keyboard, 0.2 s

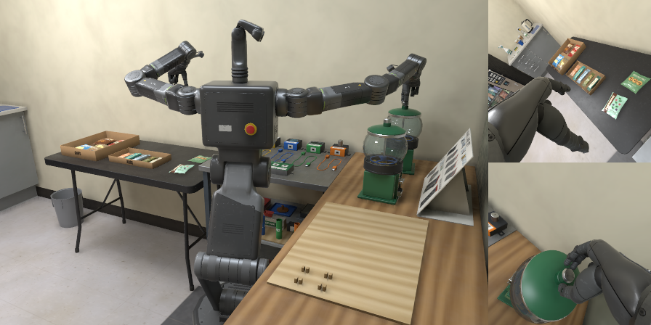R 767 377 1880, 0 100 0, 31 0 95, 35, tips 15 22 124, 24 71 125, 6 72 125, -10 41 66, -21 39 59. L -344 315 2078, 0 100 0, 70 0 -71, 96, tips 15 12 123, 24 -104 125, 6 -106 125, -10 -40 66, -21 -39 60. Base. Camera 718, -1 33 94, 100 2 0

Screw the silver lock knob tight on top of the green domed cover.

R> d1 f1
